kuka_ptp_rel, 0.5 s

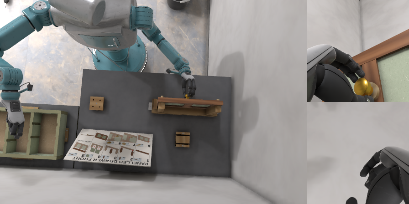R joints 119 44 -70 98 43 -67 5, 668 -242 1269, 75 -42 -51, 64 63 43, 29, tips 16 17 107, 16 77 108, 6 44 74. L joints -3 3 45 110 -28 32 79, 435 491 950, 100 0 0, 0 -40 -92, 36, tips 15 -21 125, 23 -72 125, 6 -72 125. Torso joints 221. Base. Camera 638 310 2244, -12 0 -99, -5 100 0

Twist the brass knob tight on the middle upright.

R: GRIP(29.2)
L: PTP_REL {A1 -2.90, A2 -2.37, A3 -4.13, A4 8.13, A5 5.34, A6 -18.15, A7 9.23}
L: GRIP(25.1)
L: SET_thumb({thumb_x 0.0, thumb_y -1.4, thumb_z -0.1})
L: SET_index({index_x 0.6, index_y 6.6, index_z 0.1})
L: SET_middle({middle_x 0.0, middle_y 8.8, middle_z 0.0})
